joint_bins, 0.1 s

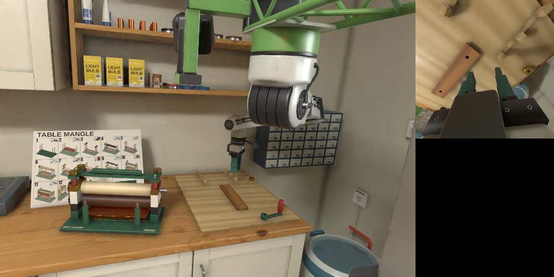R joints 52 84 -107 91 84 -73 -11, 889 -134 1003, 0 0 -100, 79 -61 0, 42. Torso joints 574. Base. Camera -210 300 1423, 94 -25 -23, -24 -97 6

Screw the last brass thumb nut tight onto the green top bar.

125 126 128 110 132 130 99 115 128 128 128 128
